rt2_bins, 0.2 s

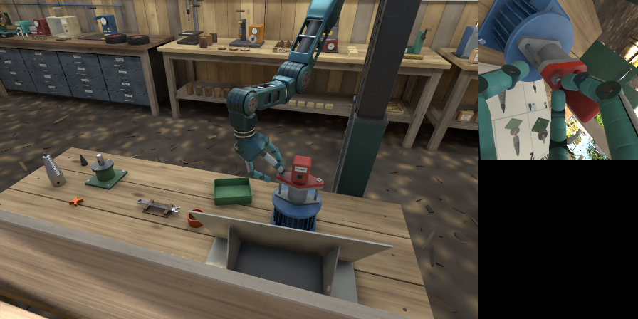R 146 428 213, -67 -18 -72, -70 -19 69, 33, tips 0 -47 153, 12 7 152, -12 7 153. Base. Camera 50 1076 692, 27 -78 -56, -95 -32 -1

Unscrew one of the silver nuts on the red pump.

0 127 125 128 129 127 42 198 128 128 128 128 128 128 128 128 128 128 128 128
